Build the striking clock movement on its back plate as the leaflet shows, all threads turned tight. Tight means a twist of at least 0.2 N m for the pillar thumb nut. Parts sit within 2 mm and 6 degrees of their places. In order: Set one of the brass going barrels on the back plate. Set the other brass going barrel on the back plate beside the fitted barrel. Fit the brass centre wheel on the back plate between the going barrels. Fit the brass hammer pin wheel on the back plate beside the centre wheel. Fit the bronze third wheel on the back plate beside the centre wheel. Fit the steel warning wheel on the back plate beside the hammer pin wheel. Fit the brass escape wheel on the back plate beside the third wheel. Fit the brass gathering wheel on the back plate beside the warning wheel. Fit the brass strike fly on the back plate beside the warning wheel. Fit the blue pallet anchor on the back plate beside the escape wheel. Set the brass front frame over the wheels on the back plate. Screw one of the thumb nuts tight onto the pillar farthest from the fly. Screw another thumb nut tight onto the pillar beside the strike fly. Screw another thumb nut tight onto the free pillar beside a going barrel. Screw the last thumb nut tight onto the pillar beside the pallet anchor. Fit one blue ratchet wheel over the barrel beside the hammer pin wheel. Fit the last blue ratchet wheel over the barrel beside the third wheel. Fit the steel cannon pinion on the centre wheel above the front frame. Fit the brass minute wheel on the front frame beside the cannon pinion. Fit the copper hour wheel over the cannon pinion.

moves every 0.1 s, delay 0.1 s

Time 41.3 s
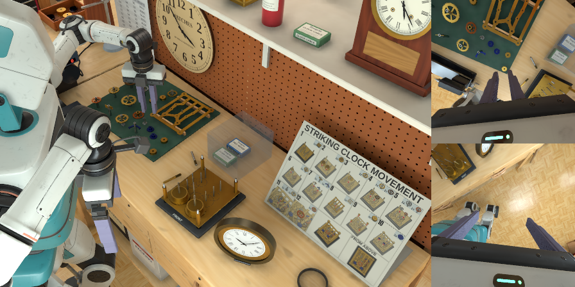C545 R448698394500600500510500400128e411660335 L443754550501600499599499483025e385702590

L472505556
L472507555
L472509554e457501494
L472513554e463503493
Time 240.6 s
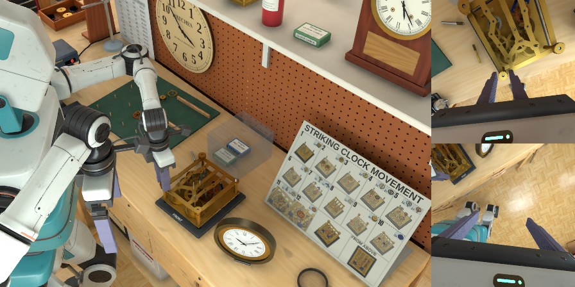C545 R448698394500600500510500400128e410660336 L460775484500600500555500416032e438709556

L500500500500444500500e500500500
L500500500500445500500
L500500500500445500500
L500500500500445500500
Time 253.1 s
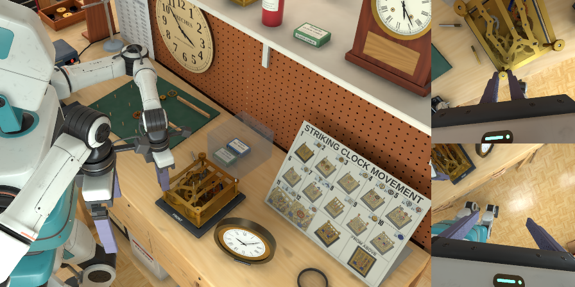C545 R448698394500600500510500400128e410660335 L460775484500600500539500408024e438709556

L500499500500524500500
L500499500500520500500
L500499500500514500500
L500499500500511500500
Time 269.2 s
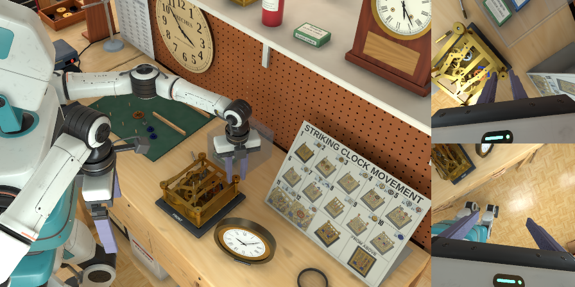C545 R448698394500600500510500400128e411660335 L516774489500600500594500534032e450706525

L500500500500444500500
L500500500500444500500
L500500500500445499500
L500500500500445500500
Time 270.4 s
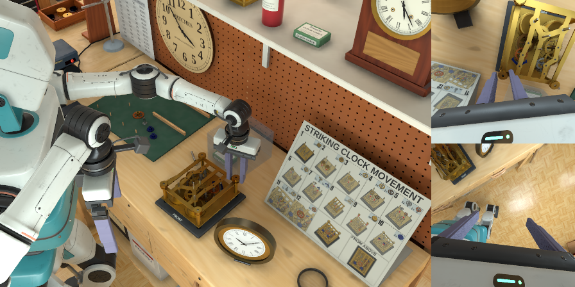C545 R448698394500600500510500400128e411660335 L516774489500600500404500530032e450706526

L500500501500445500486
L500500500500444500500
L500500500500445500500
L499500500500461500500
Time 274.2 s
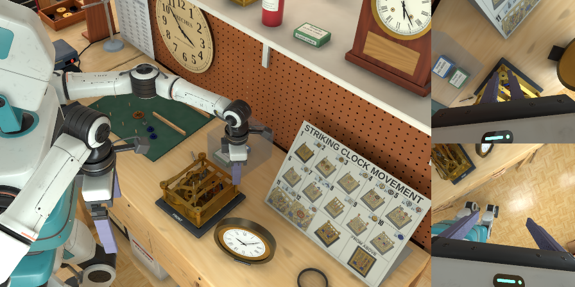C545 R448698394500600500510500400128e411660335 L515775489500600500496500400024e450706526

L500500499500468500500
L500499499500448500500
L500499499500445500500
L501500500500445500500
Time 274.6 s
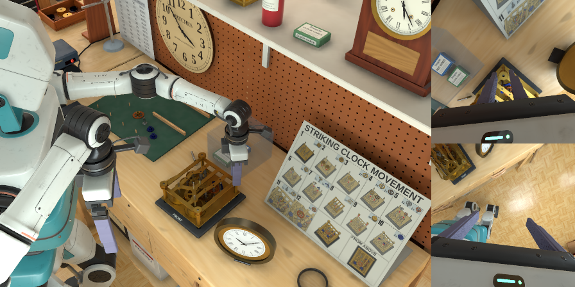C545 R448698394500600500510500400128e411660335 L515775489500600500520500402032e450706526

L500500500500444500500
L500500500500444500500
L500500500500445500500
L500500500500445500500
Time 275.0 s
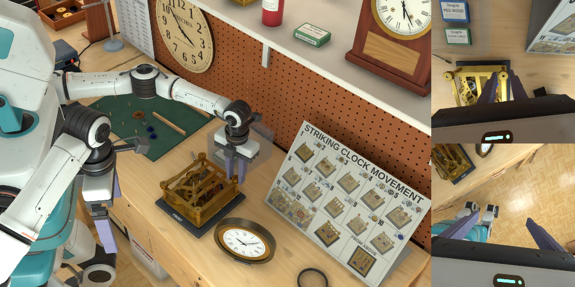C545 R448698394500600500510500400128e411660335 L516775489500600500586500449032e450706526

L500500500500444500500
L500500500500444500500
L500500500500445500500
L500500500500445500500
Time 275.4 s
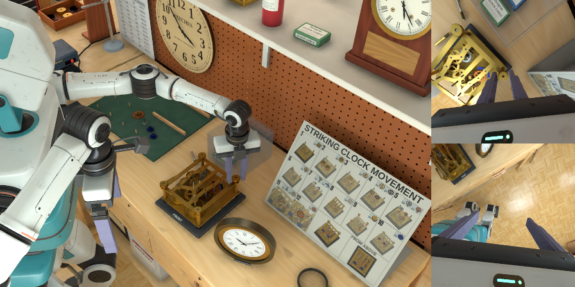C545 R448698394500600500510500400128e411660335 L516775489500600500595500530032e450706525

L500500500500445500500
L500500500500445500500
L500500500500444500500
L500500500500444500500
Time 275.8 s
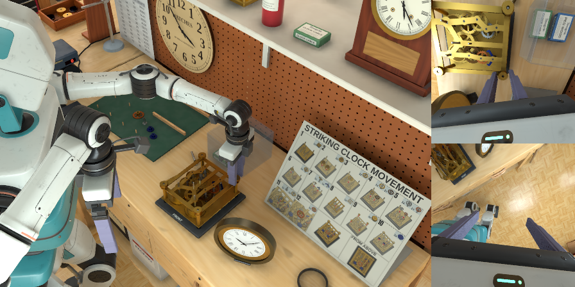C545 R448698394500600500510500400128e411660335 L516775489500600500542500591032e450706525

L500500500500445500500
L500500500500445500500
L500500500501445500500
L500500500501445500500
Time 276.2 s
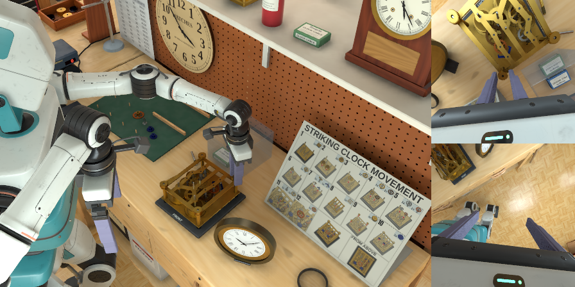C545 R448698394500600500510500400128e411660335 L516775489500600499461500592032e450706526

L500500500500445500500
L500500500500444500500
L500500500500444500500
L500500500500445500500
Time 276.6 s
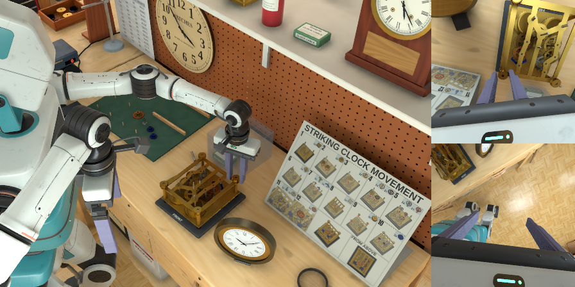C545 R448698394500600500510500400128e411660335 L516775490500600500406500533032e450706525

L500500500500445500486
L500500500500445500500
L500500500500448500500
L500500500500467500500
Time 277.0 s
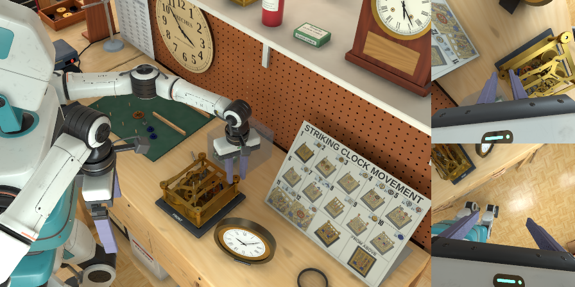C545 R448698394500600500510500400128e411660335 L516775489500600500412500453032e450706526

hold
hold
L500500500500500500491
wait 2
L500500500500523500500
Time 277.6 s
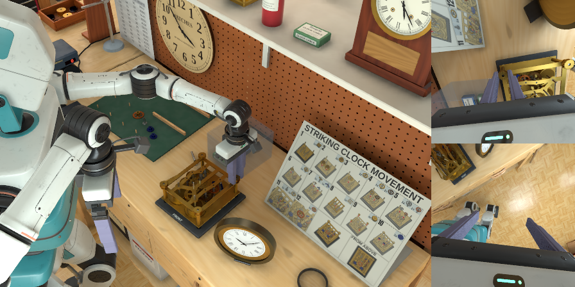C545 R448698394500600500510500400128e411660335 L516775489500600500429500429024e450707526

L500500500500547500500
L500500500500555500500
L500500500500555500500
L500500500500555500500
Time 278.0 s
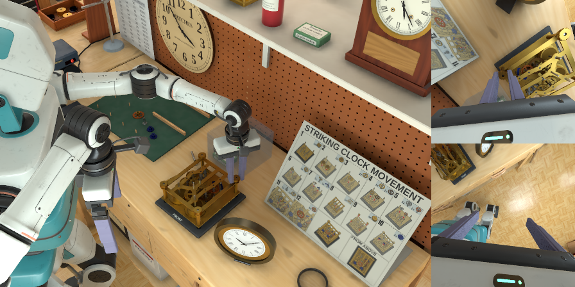C545 R448698394500600500510500400128e411660335 L516775489500600500403500477024e450706526

L500500500500555500500
L500500500500556500500
L499500500500556500500
L499500500500555500500
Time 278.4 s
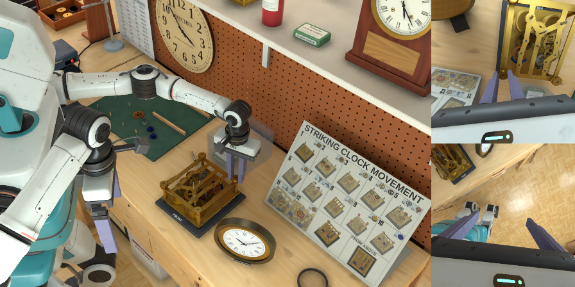C545 R448698394500600500510500400128e411660335 L516775489500600500417500556024e450706525

L499500500500555500500
L499500500500556500500
L499500500500556500500
L499500501500555500500
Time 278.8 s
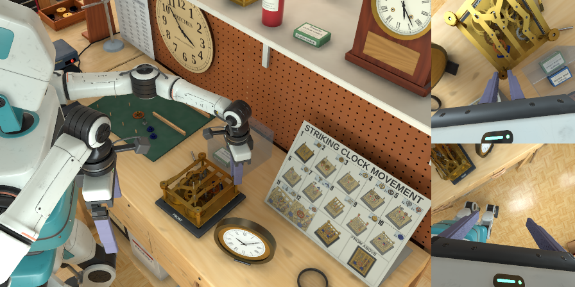C545 R448698394500600500510500400128e411660335 L516775489500600500486500599024e450706526

L499500501500555501500
L499500501500556501500
L499501501500556500500
L499501501500555500500
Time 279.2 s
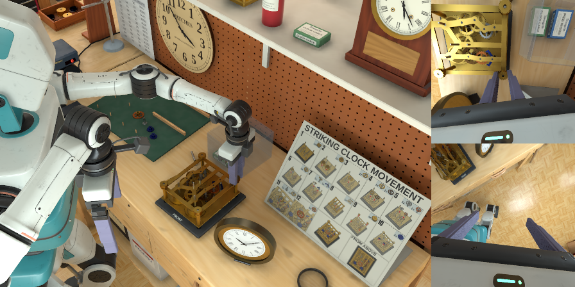C545 R448698394500600500510500400128e411660335 L516775489500600500564500577024e450706525

L499501501501555500500
L499501501501555500500
L500501501500555500500
L500501501500556500500
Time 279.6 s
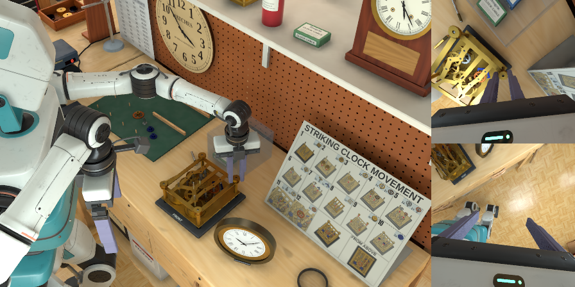C545 R448698394500600500510500400128e411660335 L516775489500600500600500505024e450706526

L500501501501556500500
L500501501501555500500
L500501501500555500500
L500501501500555500500
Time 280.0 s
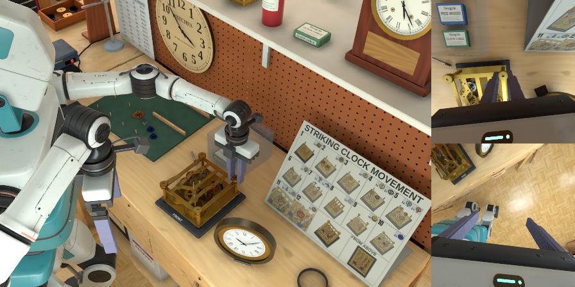C545 R448698394500600500510500400128e411660335 L516775489500600500571500429024e450706526

L500501501501556500510
L500501501501556500508
L500501501500548500500
L500501501500509500500
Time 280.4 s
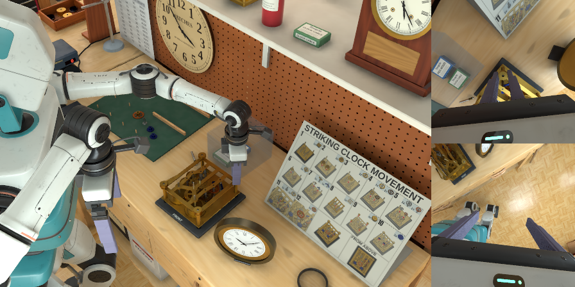C545 R448698394500600500510500400128e411660335 L516775489500600500495500400024e450706526

L500500499500468500500
L500499499500448500500
L500499499500444500500
L500499500500445500500
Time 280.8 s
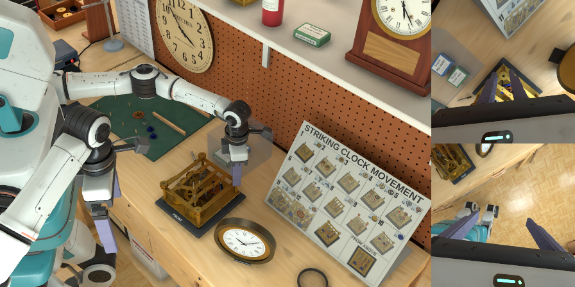C545 R448698394500600500510500400128e411660335 L516775489500600500520500402032e450706526

L500500500500445500500
L500500500500444500500
L500500500500444500500
L500500499500445500500
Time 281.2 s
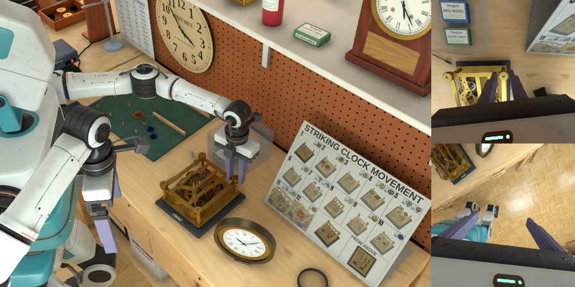C545 R448698394500600500510500400128e411660335 L516775490500600500586500450032e450706526

L500500499500445500500
L500500500500445500500
L500500501500445500500
L500500500500444500500
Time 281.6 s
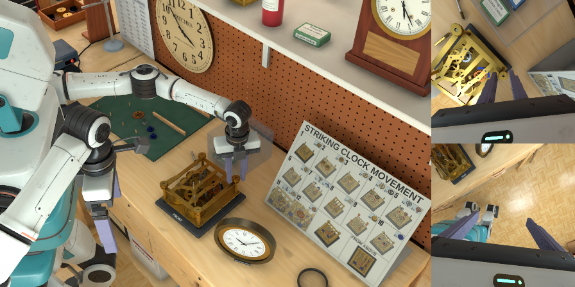C545 R448698394500600500510500400128e411660335 L516775489500600500596500530032e450706525

L500500500500444500500
L500500500500445499500
L500500500500445499500
L500500500500445500500
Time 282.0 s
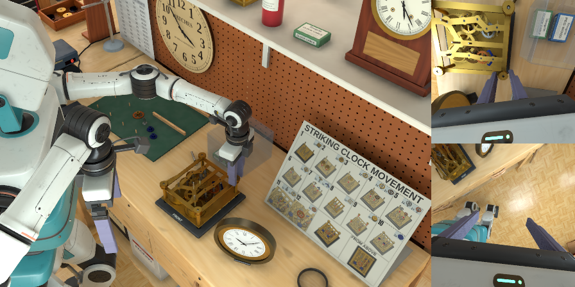C545 R448698394500600500510500400128e411660335 L516775489500600500542500591032e450706525

L500500500500445500500
L500500500500444500500
L500500500500444500500
L500500500500445500500
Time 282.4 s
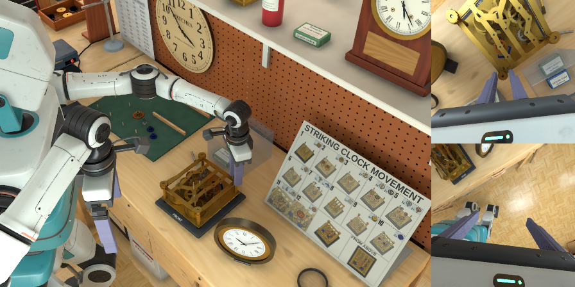C545 R448698394500600500510500400128e411660335 L516775490500600500461500592032e450706526

L500500500500445500500
L500500500500445500500
L500500500500445500500
L500500500500444500500
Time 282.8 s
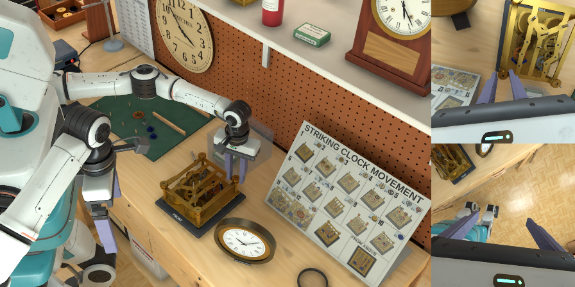C545 R448698394500600500510500400128e411660335 L516775489500600500406500534032e450706526

L500500500500444500486
L500500500500445500500
L500500500500449500500
L500500500500468500500
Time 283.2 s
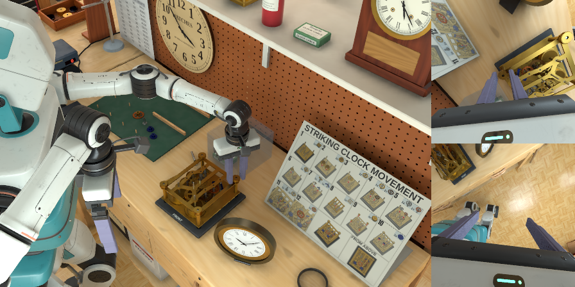C545 R448698394500600500510500400128e411660335 L516775489500600500412500453032e450707526

L500500500500488500500
hold
hold
L500500500500501500490
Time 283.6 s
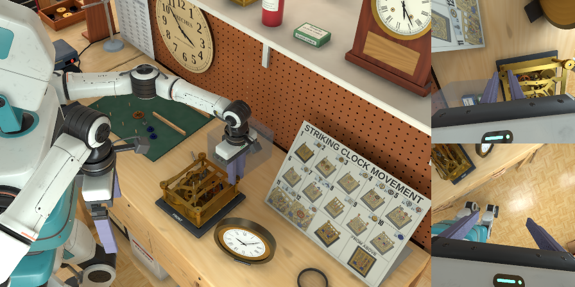C545 R448698394500600500510500400128e411660335 L516775489500600500429500429024e450707526

hold
hold
L500500500500523500500
L500500500500546500500
L500500500500555500500
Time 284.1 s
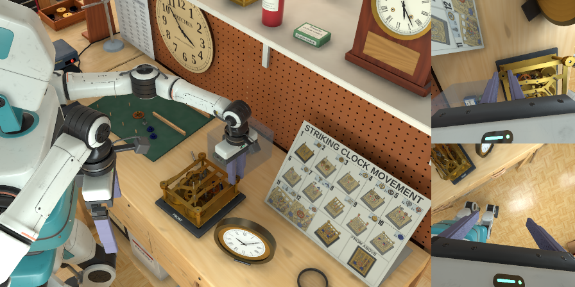C545 R448698394500600500510500400128e411660335 L516775489500600500420500440024e450707526

L500500500500555500500
L500500500500555500500
L500500500500555500500
L500500500500556500500
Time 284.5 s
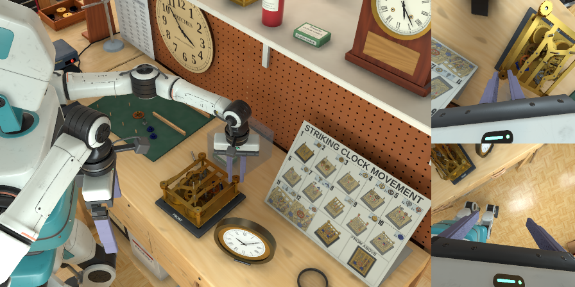C545 R448698394500600500510500400128e411660335 L516775489500600500402500518024e450707526

L499500500500556500500
L499500500500555500500
L499500500500555500500
L499500500500556500500
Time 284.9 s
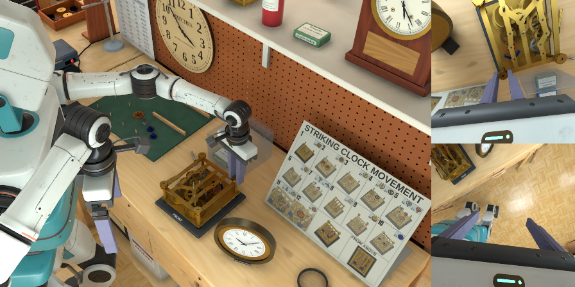C545 R448698394500600500510500400128e411660335 L516775489500600500447500585024e450706526

L499501500500556500500
L499501501500555500500
L499501501501555500500
L499501501501555500500
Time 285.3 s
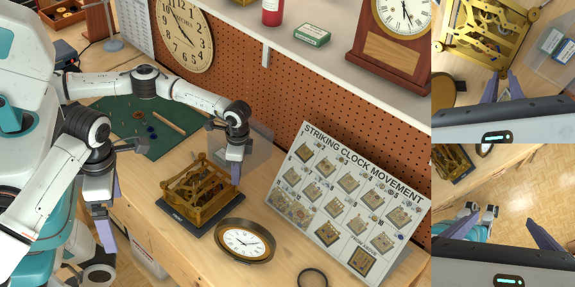C545 R448698394500600500510500400128e411660335 L516775489500600499527500596024e450706526

L499501501500556500500
L499501501500556501500
L499501501501555501500
L499501501501555500500
